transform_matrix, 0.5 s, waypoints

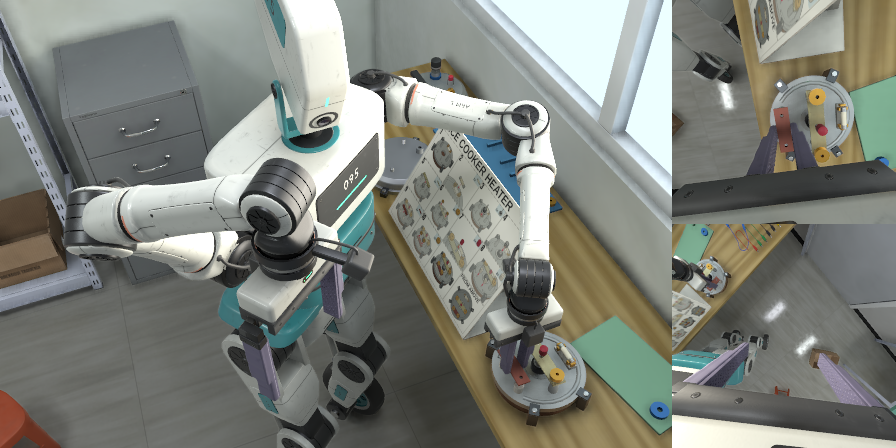R 326 -389 550, 0 0 -100, 0 -100 0, 128. L 488 19 91, 0 1 -100, 61 79 0, 25. Base. Camera 674 -769 1299, -41 56 -72, 84 54 -6
right matrix: 1.000 0.001 0.000 0.326 0.001 -1.000 -0.001 -0.389 0.000 0.001 -1.000 0.550; gripper: 0.128
left matrix: -0.790 0.613 -0.004 0.488 0.613 0.790 0.007 0.019 0.008 0.003 -1.000 0.091; gripper: 0.025
base: 0.000 0.000 0.000

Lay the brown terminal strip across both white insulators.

right matrix: 1.000 0.001 0.000 0.326 0.001 -1.000 -0.001 -0.390 0.000 0.001 -1.000 0.550
left matrix: -0.790 0.613 -0.015 0.488 0.613 0.790 0.005 0.020 0.015 -0.005 -1.000 0.085; gripper: 0.021
